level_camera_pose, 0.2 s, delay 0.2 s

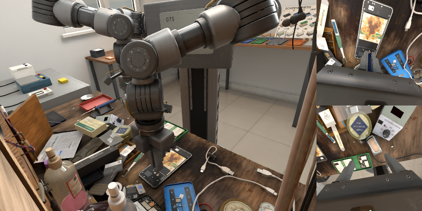R -120 333 637, 0 100 0, -69 0 73, 88. L -47 382 381, 0 100 0, 71 0 -70, 8. Base. Camera 425, -5 47 88, 99 11 0
R470583409500600500431500573088 L488595345500600500571500430008 B500500500

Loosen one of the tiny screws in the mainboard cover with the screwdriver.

L488595345500600500563500422000
